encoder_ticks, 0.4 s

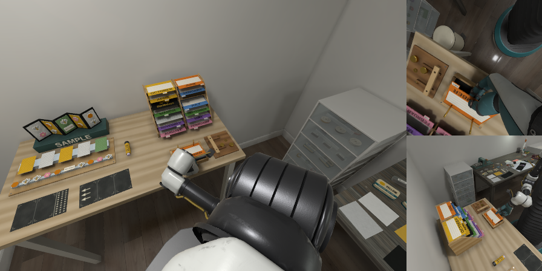R joints -11 11 112 -15 -88 -139, 345 -407 55, 62 -65 -43, -44 16 -88, 0, tips 15 40 124, 23 54 125, 6 51 126, -10 43 56, -22 42 51. Torso joints 459. Base. Head -55 48. Camera 35 -68 710, 39 -55 -74, -82 -58 0
1922,2173,3323,1876,1050,464,0,15,40,124,23,54,125,6,51,126,-10,43,56,-22,42,51,459,0,0,2048,1425,2593

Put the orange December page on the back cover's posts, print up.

1925,2173,3319,1875,1050,463,0,14,48,121,23,51,124,6,47,124,-10,43,56,-21,41,52,459,0,0,2048,1426,2593
